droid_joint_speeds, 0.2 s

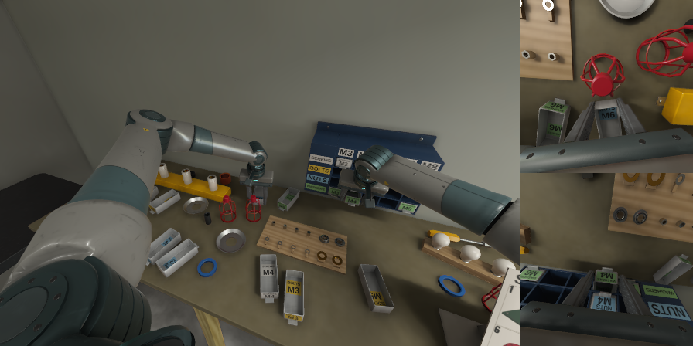R joints 87 -1 -91 68 -118 70 -123, 772 148 135, 47 15 -87, -30 95 0, 60. L joints 99 57 -123 87 88 -60 62, 652 489 19, 13 7 -99, -50 86 -1, 51. Torso joints 735. Base. Head 38 34. Camera 126 58 629, 65 52 -56, 62 -78 0

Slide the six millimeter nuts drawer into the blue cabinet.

[0.01, 0.13, -0.03, 0.36, -0.06, 0.09, 0.23, 0.48, 0.01, 0.01, 0.00, 0.02, 0.00, -0.01, 0.01, 0.69, 0.000, 0.000, 0.000, 0.00, 0.00, 0.00]
